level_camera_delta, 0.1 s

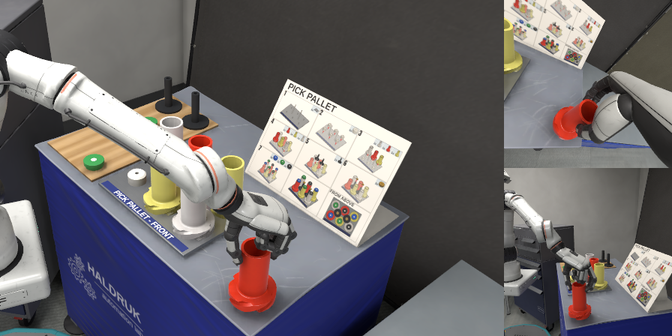R 64 897 927, 1 100 0, 91 -1 40, 57, tips 21 27 177, 34 104 178, 8 105 178, -14 58 82, -31 58 74. Base. Camera 1053, 4 59 81, 100 -6 0

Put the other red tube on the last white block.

R497452504500500500485t502534492i498482496m500484495r500502499l500501497
